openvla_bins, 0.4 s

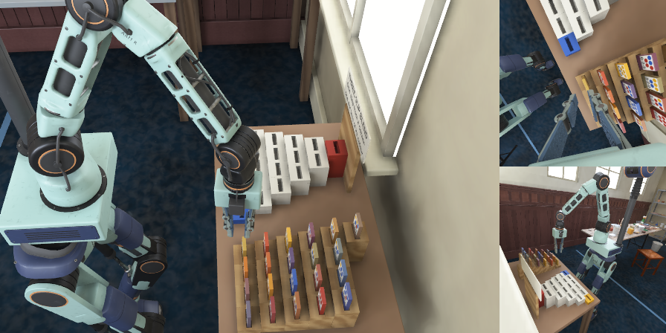R -25 143 1175, -1 63 77, 100 7 -4, 26. Base. Camera 1153, 0 -63 -78

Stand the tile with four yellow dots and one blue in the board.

133 144 156 129 113 109 49 128 128 128
